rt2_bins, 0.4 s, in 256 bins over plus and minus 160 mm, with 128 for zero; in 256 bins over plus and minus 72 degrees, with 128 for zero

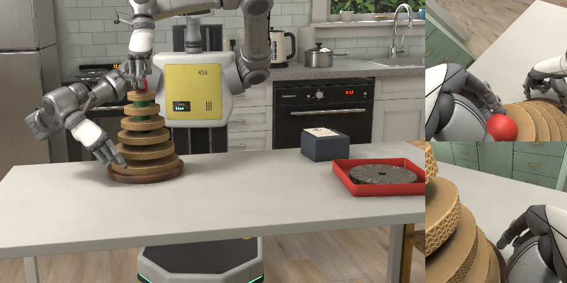R 633 -161 840, -32 47 -82, 85 53 -3, 52, tips 11 4 134, 16 97 135, 7 47 80, -11 43 71. L 566 -98 1053, -22 1 -97, -97 -5 22, 31, tips 14 -26 134, 26 -73 135, 7 -74 135, -11 -46 60. Base. Camera 1947 223 1240, -96 -8 -25, -8 100 -2

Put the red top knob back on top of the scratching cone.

0 128 128 128 128 128 128 131 128 129 128 128 128 128 128 128 128 128 128 128 127 127 128 128 128 41 215 128 127 127 128 128 128 128 128 128 128 128 128 128 128 128
